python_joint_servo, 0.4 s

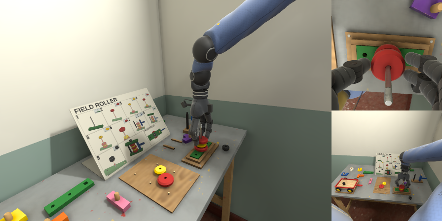R joints 125 12 -128 111 -51 22 -125, 680 22 86, -1 0 -100, 65 -76 -1, 54, tips 0 -37 177, 15 39 178, -15 40 178. Torso joints 569. Base. Camera 124 276 423, 93 -19 -32, -22 -97 -7
arm.servo_j([2.183, 0.210, -2.231, 1.945, -0.887, 0.385, -2.178])
arm.gripper.move(0.054)
arm.move_thumb(0.000, -0.037, 0.177)
arm.move_index(0.015, 0.039, 0.178)
arm.move_middle(-0.015, 0.040, 0.178)
torso.move(0.569)
base.move(0.000, 0.000, 0.000)

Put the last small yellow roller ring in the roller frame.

arm.servo_j([2.277, 0.222, -2.201, 1.941, -0.910, 0.488, -2.178])
arm.gripper.move(0.059)
arm.move_thumb(0.000, -0.041, 0.177)
arm.move_index(0.015, 0.040, 0.178)
